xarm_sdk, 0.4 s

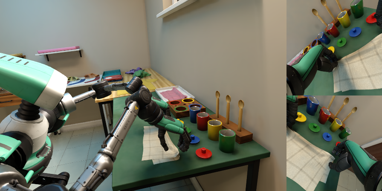R 664 -132 822, 0 0 -100, 100 1 0, 35, tips 15 22 124, 21 72 125, 4 72 125, -13 73 121, -28 75 110. L 676 62 811, 1 0 -100, -100 0 -1, 0, tips 16 -43 123, 22 -55 125, 4 -53 124, -13 -51 122, -28 -52 109. Base. Camera 520 -627 1189, 11 94 -31, 98 -15 -11
right.set_servo_cartesian([664.0, -132.4, 821.9, -179.8, -0.2, 90.6])
right.set_gripper_position(309)
right.move_thumb(14.8, 21.8, 124.3)
right.move_index(21.1, 71.8, 125.4)
right.move_middle(3.8, 71.8, 125.3)
right.move_ring(-12.9, 72.6, 121.5)
right.move_little(-27.7, 74.8, 109.6)
left.set_servo_cartesian([675.9, 61.7, 811.3, -179.4, -0.3, -90.1])
left.set_gripper_position(0)
left.move_thumb(15.7, -43.0, 122.7)
left.move_index(21.5, -55.3, 125.3)
left.move_middle(4.2, -53.4, 123.7)
left.move_ring(-12.8, -50.5, 121.7)
left.move_little(-27.8, -52.1, 109.3)
base.move(0.0, 0.0, 0.0)

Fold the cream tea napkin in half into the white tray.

right.set_servo_cartesian([667.0, -124.7, 810.3, -182.0, -0.6, 90.6])
right.set_gripper_position(257)
right.move_thumb(15.3, 27.3, 123.8)
right.move_index(21.1, 68.8, 125.4)
right.move_middle(3.8, 69.3, 124.8)
right.move_ring(-12.9, 70.1, 121.5)
right.move_little(-27.7, 72.3, 109.6)
left.set_servo_cartesian([675.9, 61.7, 811.4, -179.4, -0.3, -90.1])
left.move_thumb(16.8, -56.0, 117.1)
left.move_index(20.4, -45.4, 121.5)
left.move_middle(4.3, -50.9, 122.6)
left.move_ring(-12.8, -51.3, 121.7)
left.move_little(-27.6, -52.7, 109.3)
base.move(-0.1, 0.0, 0.0)
